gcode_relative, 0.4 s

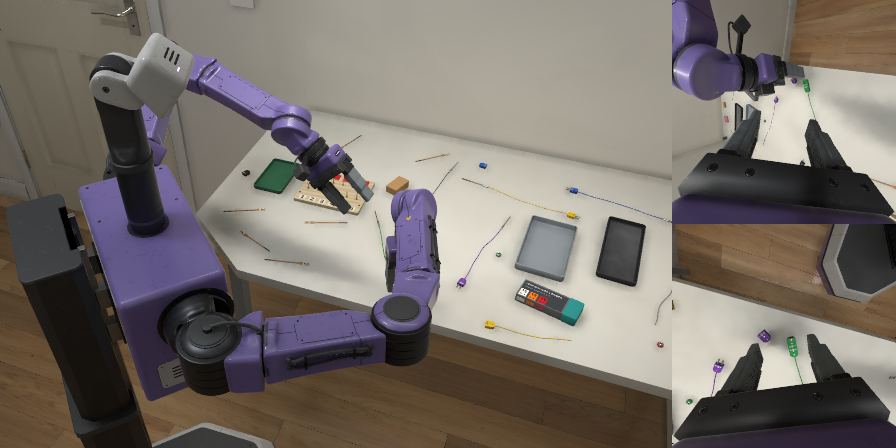R 544 -65 64, 0 0 -100, -93 37 0, 63. L 487 72 219, 44 -56 -71, -44 56 -71, 63. Base. Camera -45 -885 1078, 35 68 -65, 89 -45 0

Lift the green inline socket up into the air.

T1 G91 G1 X-3.4 Y9.4 Z-29.9 A0.0 B0.0 C1.6 S36.0
